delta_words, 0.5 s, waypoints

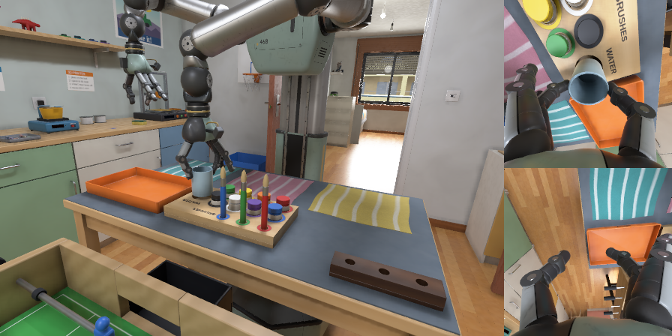R -391 48 953, 0 100 -1, 88 -1 -47, 56, tips 0 -38 145, 23 99 132, 0 36 147, -23 99 132. L -131 218 690, 2 100 1, -78 3 -62, 52, tips 0 36 145, 23 -80 144, 0 -33 146, -23 -79 145. Base. Camera 318, 1 29 96, 100 -2 0

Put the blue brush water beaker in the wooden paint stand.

R right 0 cw 1 open 1t500499500i500504496m500500500r500504496 L right 1 down 9 near 2 close 15t500486497i500500500m500520495r500500500 B500500500
